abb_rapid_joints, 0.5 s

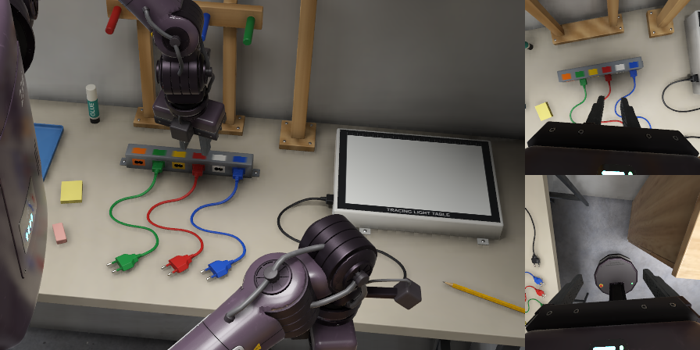R joints 12 -6 -33 96 5 -109 28, 444 6 1033, 0 0 -100, 0 -100 0, 110. L joints 3 90 -49 100 -41 -24 161, 303 540 932, 9 27 -96, 91 -42 -4, 29. Torso joints 930. Camera 285 -606 1944, 9 72 -69, 100 -9 3
T_ROB_R: MoveAbsJ [12.1,-6.0,-32.7,95.8,4.9,-109.2,28.4], vmax, fine, tool0;
T_ROB_R: g_MoveTo 110.0;
T_ROB_L: MoveAbsJ [2.8,89.6,-49.3,100.4,-40.7,-24.3,161.4], vmax, fine, tool0;
T_ROB_L: g_MoveTo 28.9;
Set_torso [930.0];

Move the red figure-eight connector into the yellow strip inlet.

T_ROB_L: MoveAbsJ [2.9,79.1,-49.1,88.3,-39.3,-29.3,167.8], vmax, fine, tool0;
